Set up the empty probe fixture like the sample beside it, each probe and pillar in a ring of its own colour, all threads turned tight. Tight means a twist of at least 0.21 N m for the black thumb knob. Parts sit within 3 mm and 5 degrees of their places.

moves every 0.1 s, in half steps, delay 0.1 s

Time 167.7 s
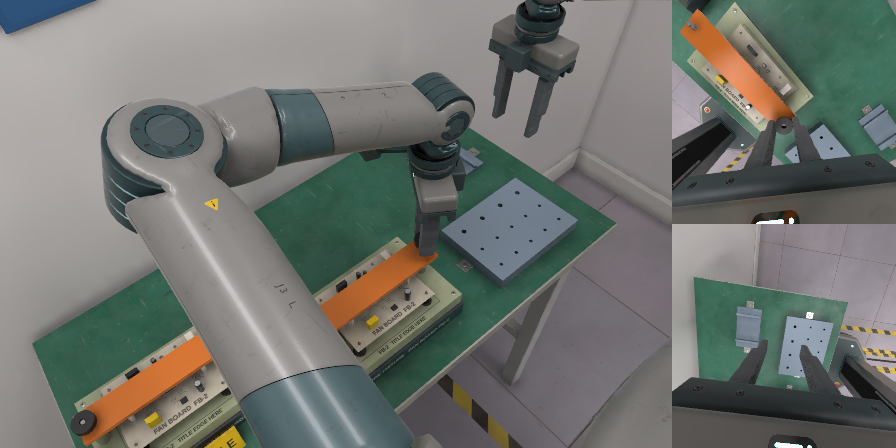C551 R569659432500600500561500421060e653595416 L524673379499600500494500600031e457581333

L499506499
L500510497
L500512497
L500512497501504499500
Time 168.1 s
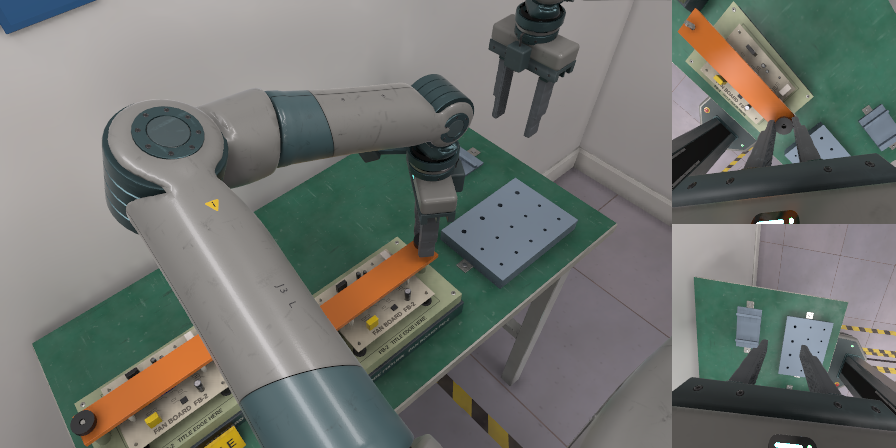C551 R569659432500600500561500421060e653595416 L524674379500600500494500600031e457582333

L499506496501530499500
L499502496500564500500
L500500497500600500500
L500502497500626500500e493528504
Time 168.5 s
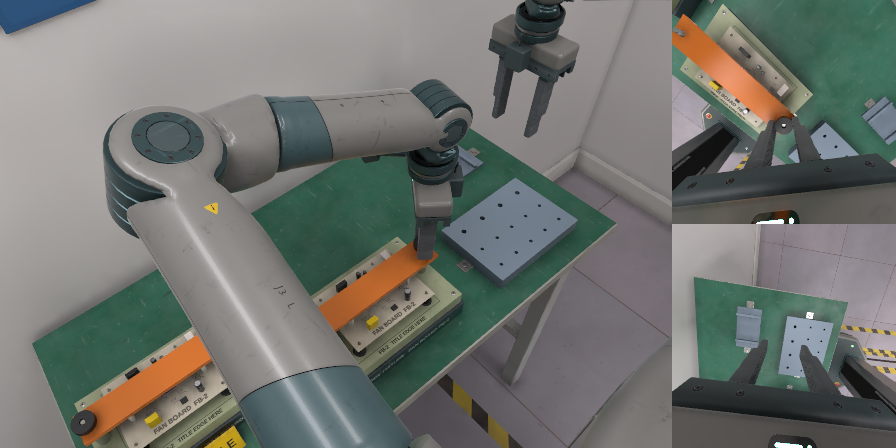C551 R569659432500600500561500421060e653595416 L524675379500600500508500600031e456584334

L500502497500640500500
L500502497501646501500
L500502497501648501500
L500502497501648501500e494528503
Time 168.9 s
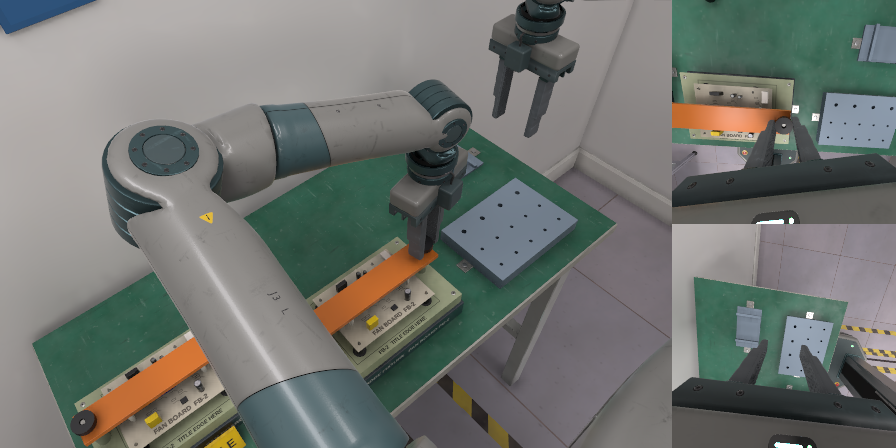C551 R569659432500600500561500421060e653595416 L524676379500600500572500569031e455588334

L500502497500650500500
L500502497500650500500
L500502497500650500500e498522504
L500502497501648501500
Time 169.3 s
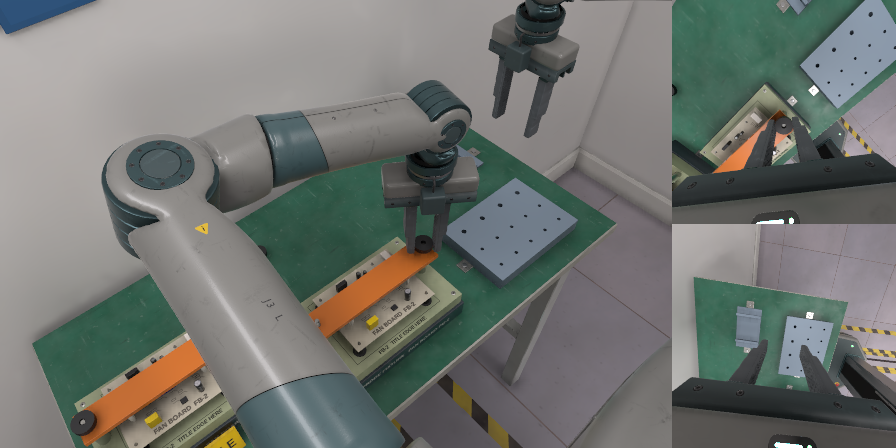C551 R569659432500600500561500421060e653595416 L524676379500600500600500492031e453592334

L500502497501648501500
L500502497501648501500
L500502497501650501500
L500502497501650501500e501520504
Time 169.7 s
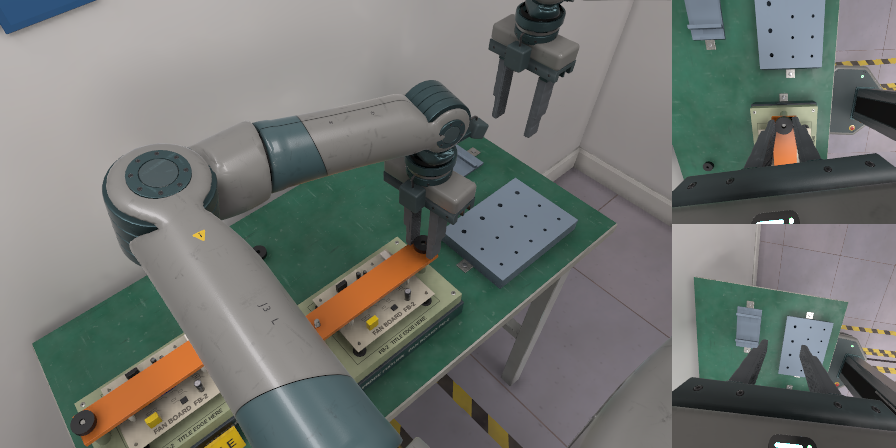C551 R569659432500600500561500421060e653595416 L524676379500600500562500421031e452595334

L501502499501650501500
L501502499501650501500
L501502499501648501500
L502502496501648501500e500518503
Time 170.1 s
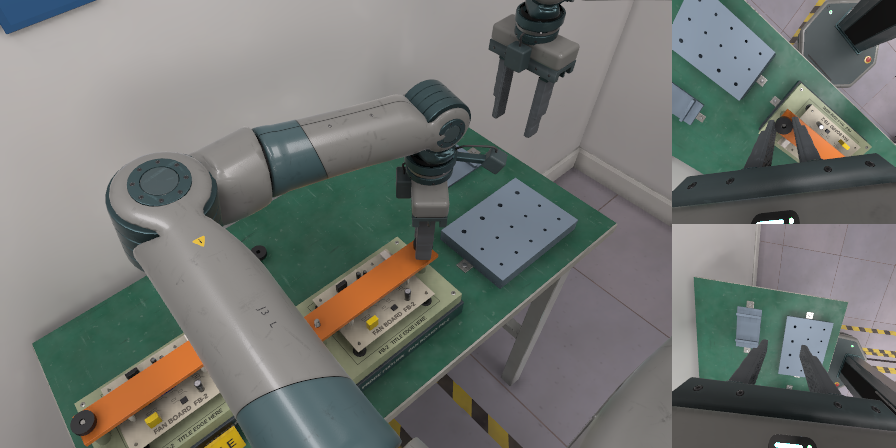C551 R569659432500600500561500421060e653595416 L524676379500600500482500402031e452598334

L502502496500648500500
L502502496500650500500
L502502496500650500500e499518501
L502502496500650500500
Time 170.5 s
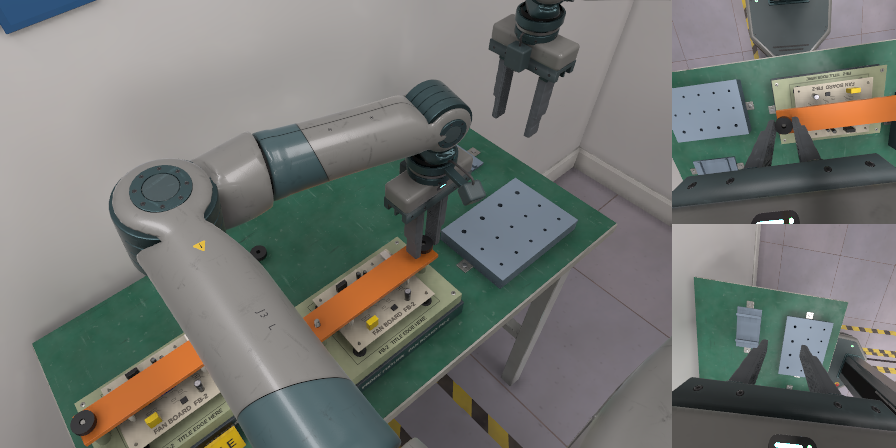C551 R569659432500600500561500421060e653595416 L524676379500600500415500447031e452601335

L502502496500650500500
L502502496500646500500e503514503
L502502496500634500500
L500502497500614500500
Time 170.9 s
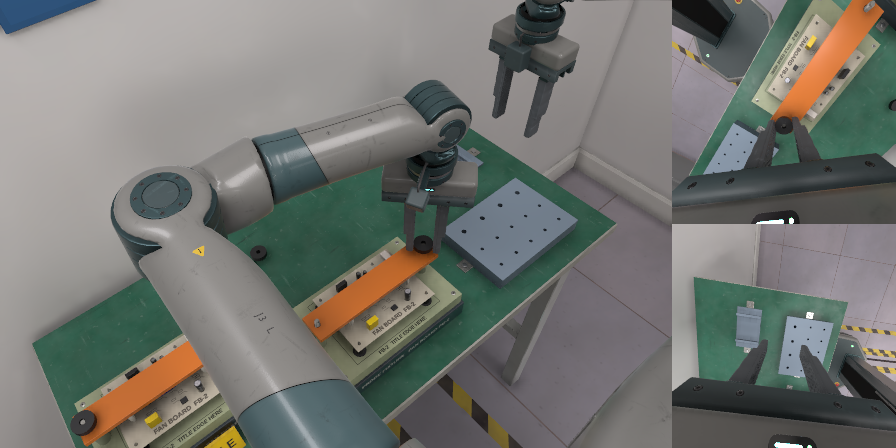C551 R569659432500600500561500421060e653595416 L524676379500600500404500527031e451603335

L500502497500578500500
hold
hold
hold
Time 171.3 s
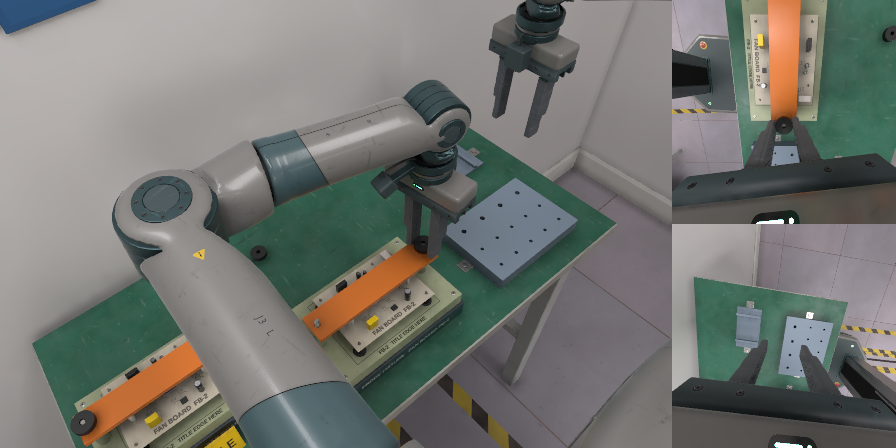C551 R569659432500600500561500421060e653595416 L524676379500600500429500571031e451604335

hold
hold
L500502497501484501512
L500500497501464501500
L500500497500426500500e500494500
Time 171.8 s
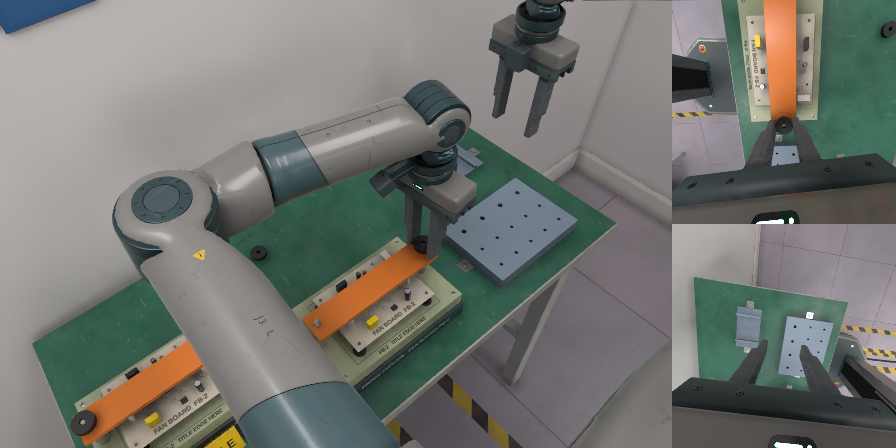C551 R569659432500600500561500421060e653595416 L524676379500600500430500571040e451604335

L499496496500392500500
L499496496500366500500
L500498497500356500500e504488502
L500498497501352499500
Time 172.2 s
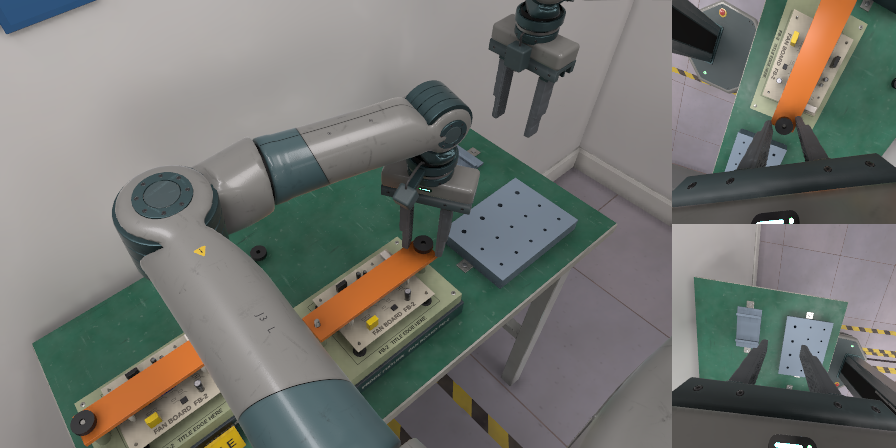C551 R569659432500600500561500421060e653595416 L524676379500600500404500527043e452603335

L499498499501352499500
L499498496501350499500
L500498497500350500500e504486502
L500498497500352500500
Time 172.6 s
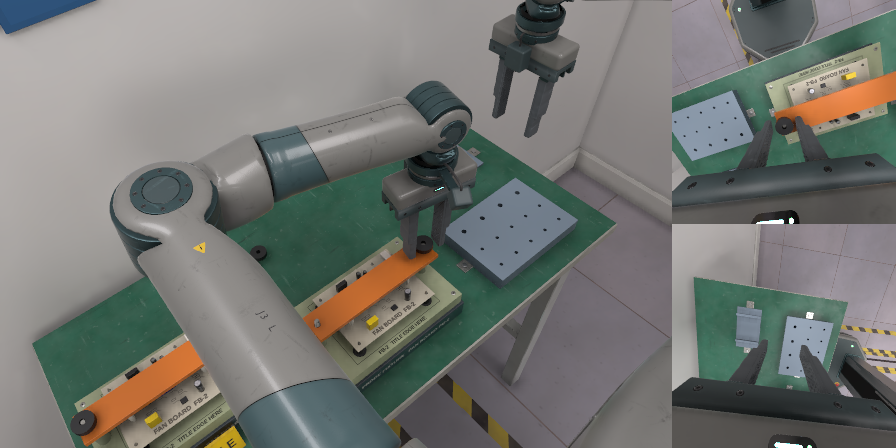C551 R569659432500600500561500421060e653595416 L524676379500600500415500447043e452601334

L500496497500352500500
L500498497500352500500e503486500
L500498497501352499500
L499498499501352499500
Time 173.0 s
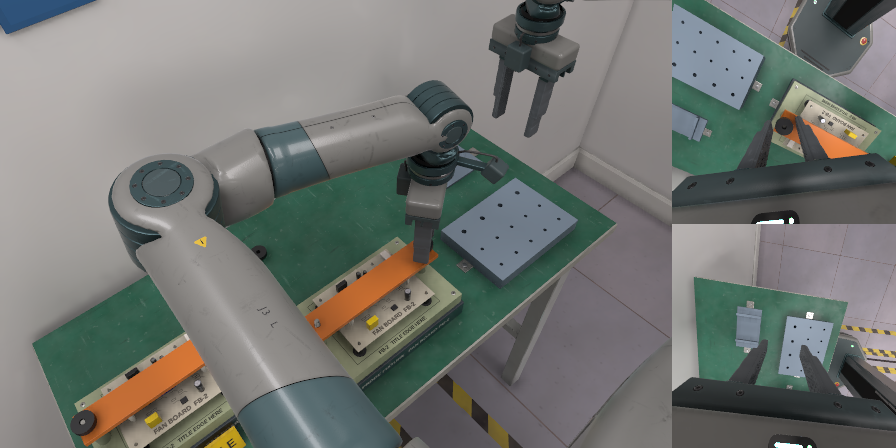C551 R569659432500600500561500421060e653595416 L524676379500600500484500401043e452598335

L500496497501352499500e501486499
L497498497499350499500
L499498496499350499500e504478499
L500498497500350500500
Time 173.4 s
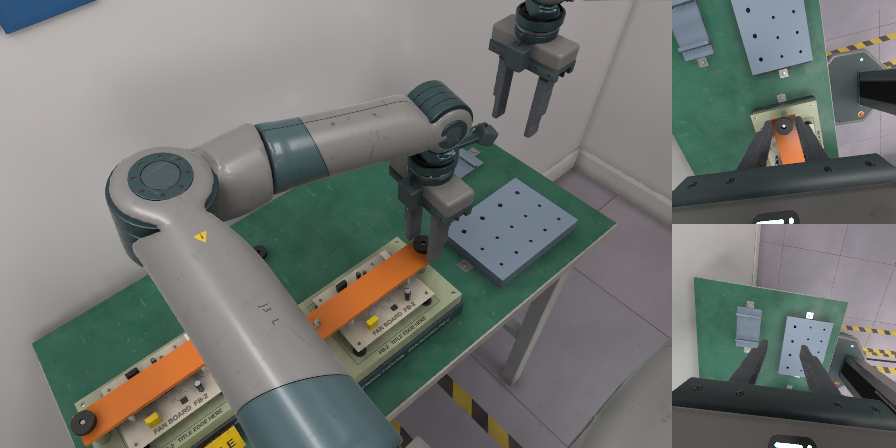C551 R569659432500600500561500421060e653595416 L524676379500600501562501422043e453596334

L500496497500352500500
L500498497501352499500
L500498497501352499500e503480497
L500498497501352499500
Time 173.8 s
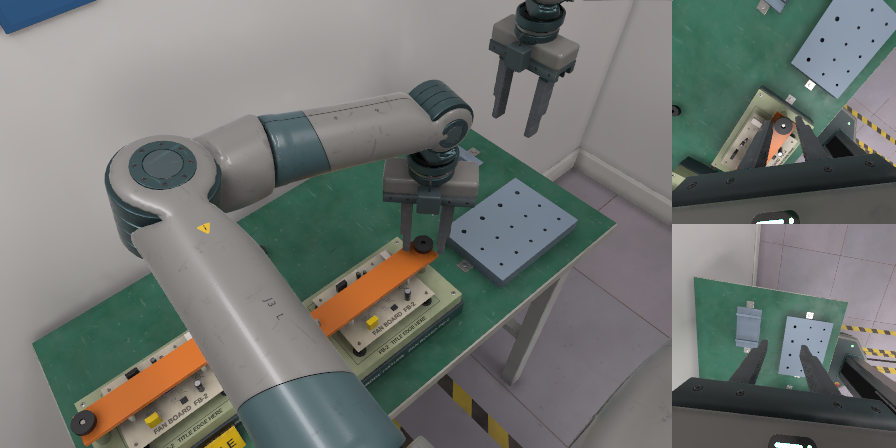C551 R569659432500600500561500421060e653595416 L524676379500600500600500495043e454592334

L500496497500354500500
L500498497499366499500e508480500
L499498499500386500500
L499498499501424499500
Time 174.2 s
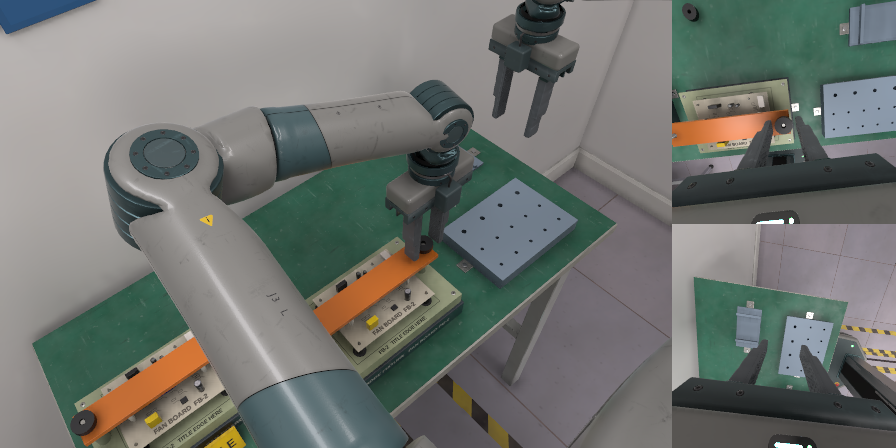C551 R569659432500600500561500421060e653595416 L524676379499600500572500569043e455588334

hold
hold
L499498496500496500500
hold
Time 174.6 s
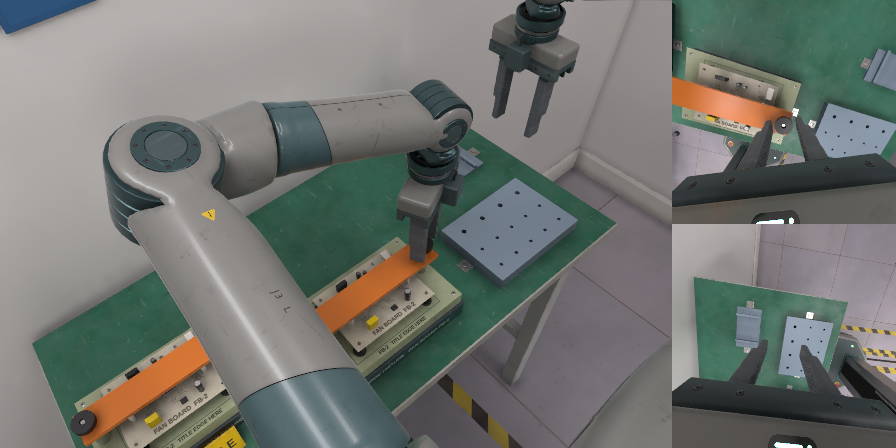C551 R569659432500600500561500421060e653595416 L524676379500600500545500589043e455586334

L500498497
L500498497500514500479
L500498497500538500500
L500498497500572500500
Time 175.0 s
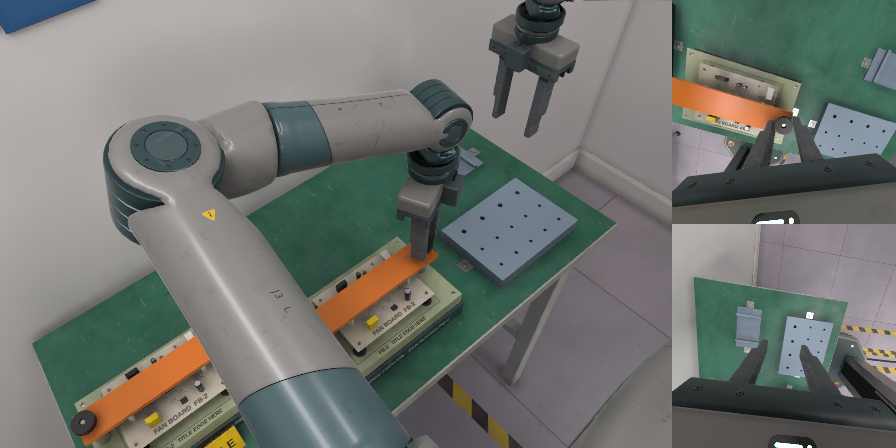C551 R569659432500600500561500421060e653595416 L524676379500600500548500588030e455586334

L500498497500606500500e494522503
L500498497500630500500
L500498497500642500500
L500498497500646500490e494526503
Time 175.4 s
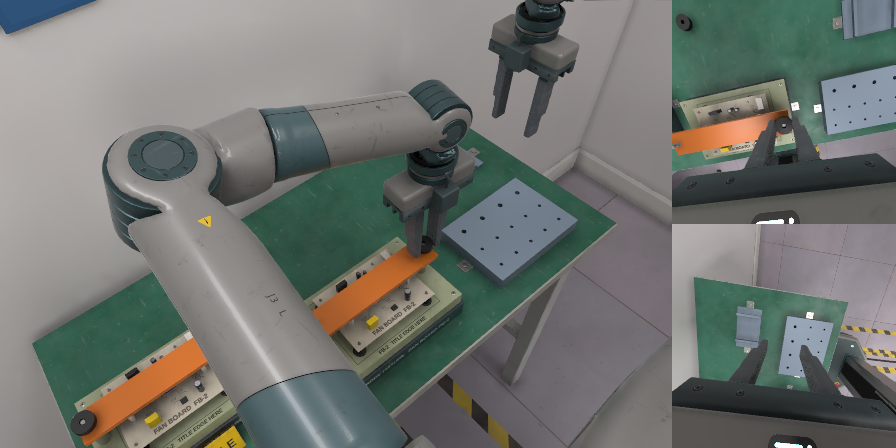C551 R569659432500600500561500421060e653595416 L524676379500600500589500546030e454589334

L500498497500646500500
L500498497500646500500
L500498497500646500500e497522503
L500498497500646500500
